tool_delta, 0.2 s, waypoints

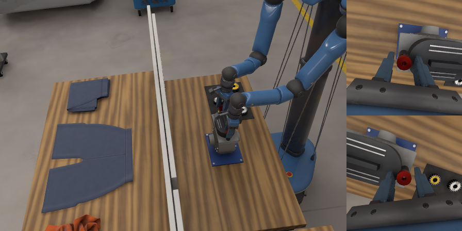R 170 1337 1338, -16 98 -10, -56 -1 83, 42. L 189 1338 1158, -15 99 -1, -4 0 100, 42. Base. Camera 1582, -5 72 69, 100 7 0

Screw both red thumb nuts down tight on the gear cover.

R500500501501486498500 L500500500500488496500 B500500500
